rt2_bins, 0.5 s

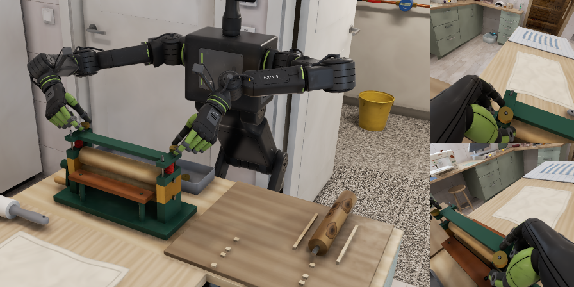R 587 -188 1072, -25 67 -70, 94 35 0, 23, tips 15 20 124, 15 73 126, 7 43 74, -10 41 66, -21 39 59. L 589 113 1073, 38 -60 -71, -84 -54 1, 23, tips 15 -20 125, 15 -73 125, 7 -43 74, -10 -40 66, -21 -39 60. Base. Camera 1625 722 1648, -82 -39 -42, -45 90 3

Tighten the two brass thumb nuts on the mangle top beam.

0 128 127 127 126 128 126 212 128 131 128 128 123 128 128 128 128 128 128 128 128 128 128 129 128 125 128 128 130 216 128 123 128 128 133 128 128 128 128 128 128 128 128 128 128 128 128 128
